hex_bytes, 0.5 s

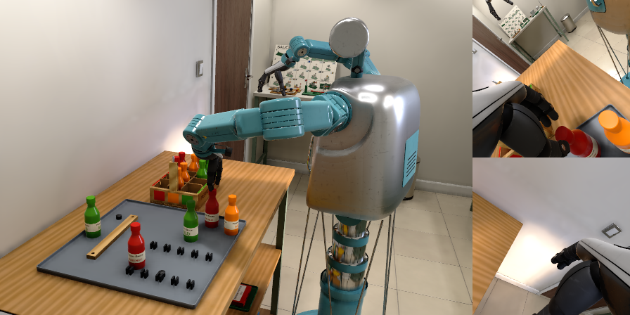R 166 340 1827, 0 100 0, -83 0 55, 96, tips 15 -12 123, 21 106 124, 4 106 125. L -49 513 1199, 0 100 0, -22 0 -98, 33, tips 15 -23 124, 21 -71 125, 4 -71 125. Base. Camera 664, 1 33 94, 100 -4 0

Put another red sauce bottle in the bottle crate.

8008008008008008000008008008008008008008008008008087F78DE802808800D208037BA80080084A800800862801800800800
